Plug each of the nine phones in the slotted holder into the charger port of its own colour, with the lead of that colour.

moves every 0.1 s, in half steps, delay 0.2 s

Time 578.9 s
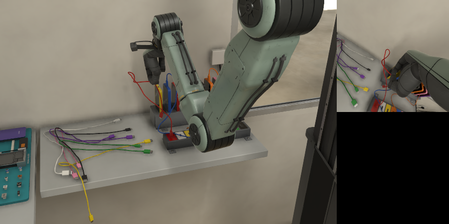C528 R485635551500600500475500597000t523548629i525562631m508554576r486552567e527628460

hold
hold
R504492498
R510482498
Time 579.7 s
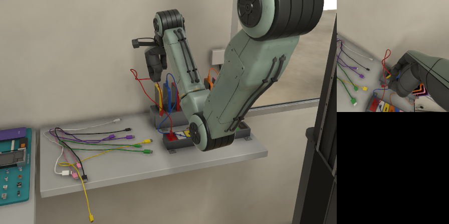C528 R487632550500600500475500597000t523548629i525562631m508554576r486552567e527628461

R534462444507514501500
R530472430509520502500
R516484418509528505500
R502498413510536506500
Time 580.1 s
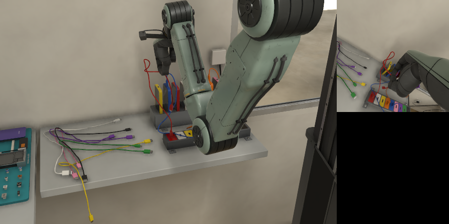C528 R495623542499600504481496598000t523548629i525562631m508554576r486552567e529630458

R482510417510542506500
R466518427510546509500
R451524441511546512500
R439528451511546515500
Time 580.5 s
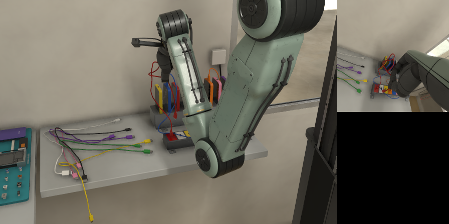C528 R495621524496599513508487599000t523548629i525562631m508554576r486552567e530636442

R427532462509544516500
R419536474510540519500
R418536481505534521500
R421536486503530521500
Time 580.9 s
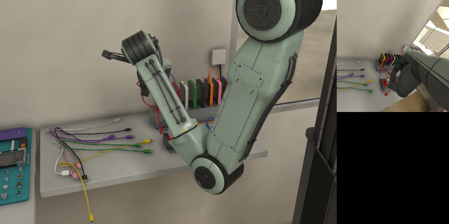C528 R482627514491597525543482588000t523548629i525562631m508554576r486552567e527637432

R430534491500526521500
R437530492500520521500
R449526495497514519500
R460520497495510514500
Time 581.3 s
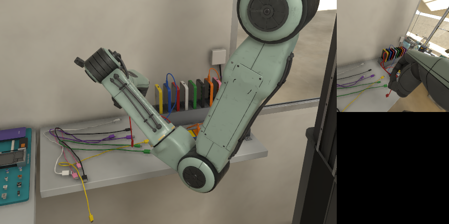C528 R465635511483593531566487574000t523548629i525562631m508554576r486552567e519635432

R473514497496506510500
R483508498499502507500
R493504499499500504500
hold
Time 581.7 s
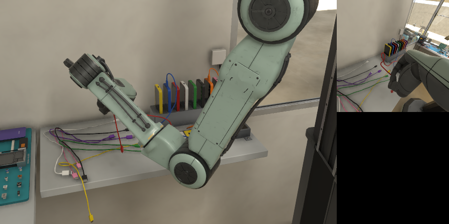C528 R455640510476592532573496568000t523548629i525562631m508554576r486552567e515634433

R500500500
hold
hold
hold
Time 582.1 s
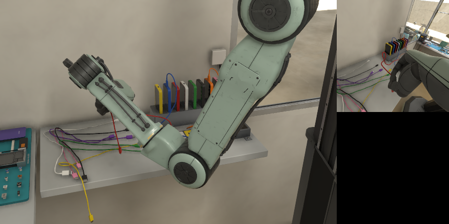C528 R454641510474591531573498568000t523548629i525562631m508554576r486552567e515634433

hold
hold
hold
hold
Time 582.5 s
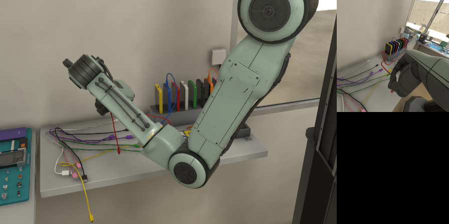C528 R454641510474591531573498568000t523548629i525562631m508554576r486552567e515634433

hold
hold
R501504499
R503510497497502500500
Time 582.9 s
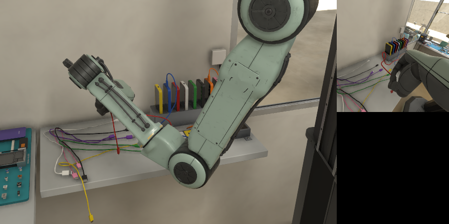C528 R454641510474591531573498568000t523548629i525562631m508554576r486552567e515634433

R505520494
R505530491494502500500
R505538494492504500500
R507542501492508500500
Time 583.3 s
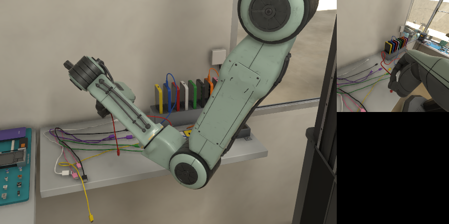C528 R454643509474592530574499567000t523548629i525562631m508554576r486552567e516634433

R508544509490510499500
R507544519489510498500
R506542529490512496500
R507540541488514495500
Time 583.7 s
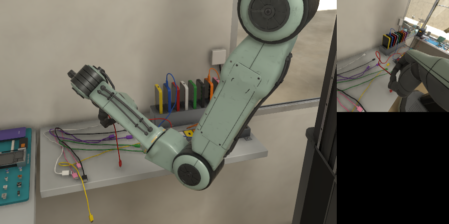C528 R456652509476594525577503563000t523548629i525562631m508554576r486552567e517634433

R507540546488516492500
R507538549488518492500
R504538549488518492500
R504538549490518491500
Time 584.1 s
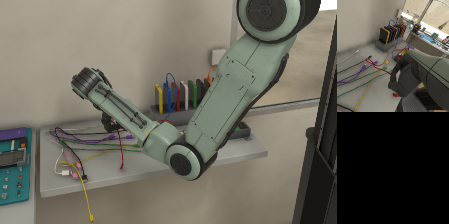C528 R458662517482597519584505554000t523548629i525562631m508554576r486552567e512631440

R506540548491516492500
R505540545493514493500
R504538541495512493500
R502538540497510495500
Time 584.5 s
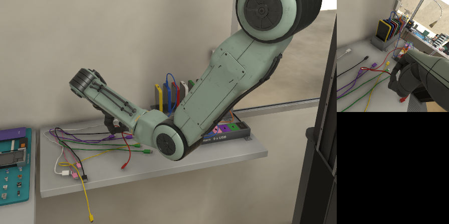C528 R459671528491599512591503542000t523548629i525562631m508554576r486552567e505625450

R502536537496508496500
R503532532497506497500
R503526527499504499500
R501520520
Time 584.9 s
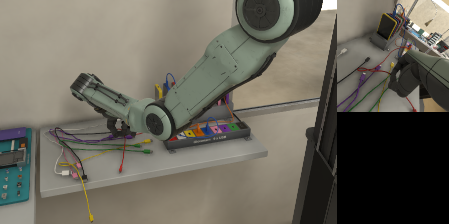C528 R460680537496600509594501534000t523548629i525562631m508554576r486552567e499616460

R499512513
R502508507
hold
R500500500
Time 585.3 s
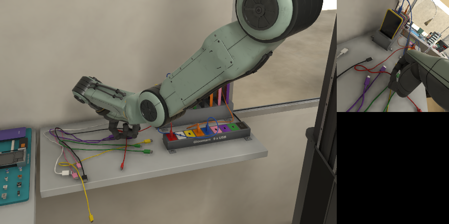C528 R461685541497600508595500532000t523548629i525562631m508554576r486552567e496611465

hold
hold
hold
hold
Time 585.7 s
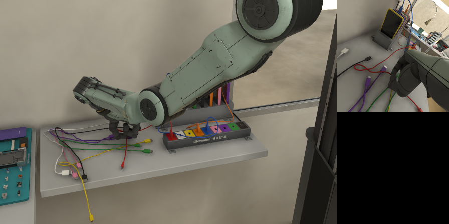C528 R461686542497600508595500532000t523548629i525562631m508554576r486552567e496611465

Rt504526481i506476479m500500501r500500501
R501500501t502513491i503489490m500498504r500498505
Rt500497498i499506498m500500507r500499506
Rt500490501i499512500m500499508r500497509
R500496500t500489500i499513500r500498508
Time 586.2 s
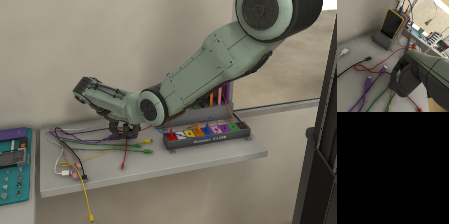C528 R461686542497600508595500532000t522548629i525562631m508553577r486551568e496611465

R500492500t500491501i499509501m500500503r500499506
R500490497500496500500t500497500i500503500m500500503r500500503
R501486496500490500500i500499500m500500505
R501482493500480500500t500501500
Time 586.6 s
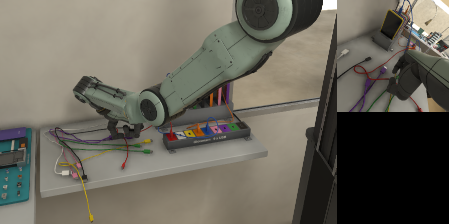C528 R461685542497600508595500532006t522538628i524575630m508552585r486548578e496611465

R502482489500470500500t500501500
R502486483499458501500
R503492479499450501500
R503496479501444501500
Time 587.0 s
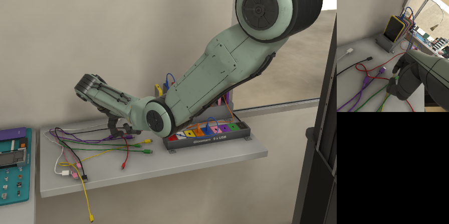C528 R461681540496600507589500546006t522538628i524574630m508552589r486549579e501618460

R503498479501440501500
R504498477501438501500
R504498477500436503500
R501496477500436503500
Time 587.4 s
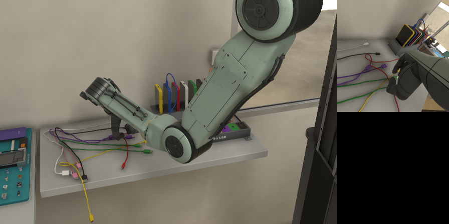C528 R461680536493600504562501578005t522539628i524574630m508552590r486549579e513629448

R501496477500438503500
R501498477500438503500
R501498477500438503500
R501498477500438503500
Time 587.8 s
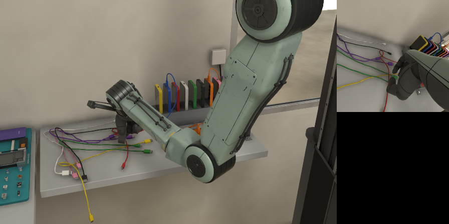C528 R462679530490600500517502598005t522539628i524574630m508552590r486549579e526636439

R500498479499438501500
R500498479499438501500
R500496479500438503500
R500498476500436503500
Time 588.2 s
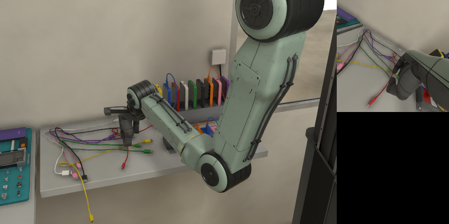C528 R462678525490599495469502595005t522539628i524574630m508552590r486549579e533638434

R500498476499436501500
R500498476499438501500
R499498477499438501500
R497504479497442500500
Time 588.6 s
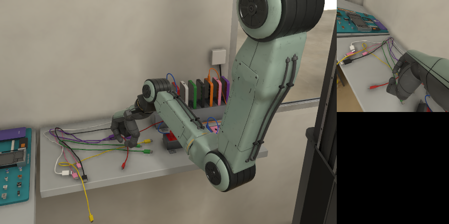C528 R462677520492599492428500570005t522539628i524574630m508552590r486549579e536638435

R499510480497450500500
R499514486499464501500
R501518490499476501500
R501518496499486499500
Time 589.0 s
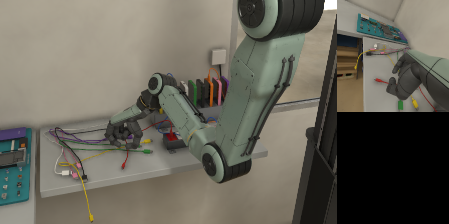C528 R462678515496599489405500533005t522539628i524574630m508552590r486549579e534637441

R501514499
R499508499
hold
R500500500
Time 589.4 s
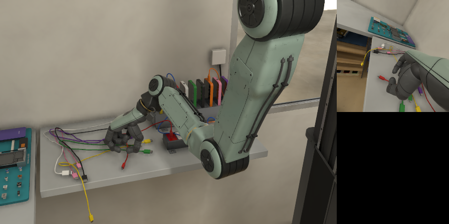C528 R462682513498599488402500521005t522539628i524574630m508552590r486549579e533636443

hold
hold
R501514499500504500500
R504528496500510500500
R505538494500512500500
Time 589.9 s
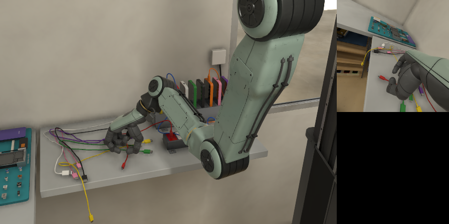C528 R462682513498599488402500521005t522539628i524574630m508552590r486549579e533636443

R504540496501510501500
R502532494500506500500
R500518497
R499508499
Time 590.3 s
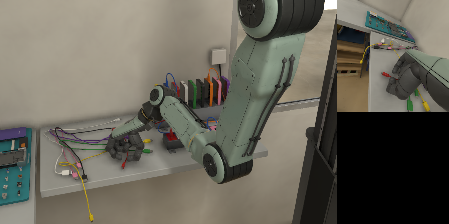C528 R462690512497599488404500528005t522539628i524574630m508552590r486549579e535637440

Rt500499500
Rt500502499i500498499m500500499r500500499
Rt500505498i500495498m500499496r500500496
R500502500500500500500t501509496i501491496
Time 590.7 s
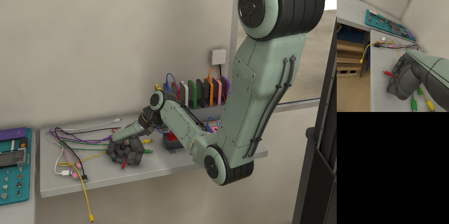C528 R462692512497599488404500530005t522539628i524574630m508552590r486549579e535637439

Rt502517492i503484492m500500496r500500496
Rt504525486i505477486m500500496r500500497
Rt503521489i504482490m500500496r500500497
R500500500t502517492i503486494m500500496r500501497
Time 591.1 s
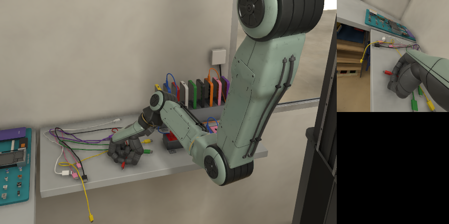C528 R462692512497599488404500530000t524549624i526564625m508552585r486549575e535637439

Rt501514493i502488495m500500496r500501497
Rt501511495i502490496m500500496r500501497
Rt501510495i502491496m500500496r500501497
Rr500501497
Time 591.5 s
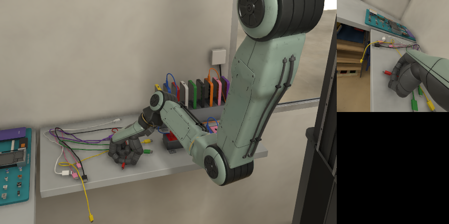C528 R462693512497599488404500530000t523550626i526563627m508552580r486550571e535637439

Rt501511494i501490495m500501498
Rm500502499r500501498
Ri497492496r500501499
Ri495493497
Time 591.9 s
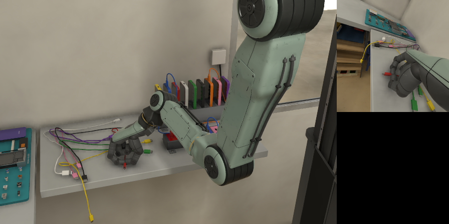C528 R462692512497599488404500530000t523550627i531561627m508552576r486551568e535637439

R500492500
R500484500i500490494
R500474500t503512494i502489494
R500470500
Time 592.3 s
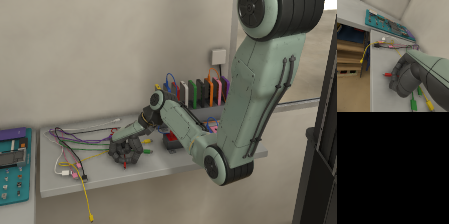C528 R462691512497599488404500529000t521550627i525562629m508554576r486551567e535637439

R500480500
Rt503512493
hold
hold
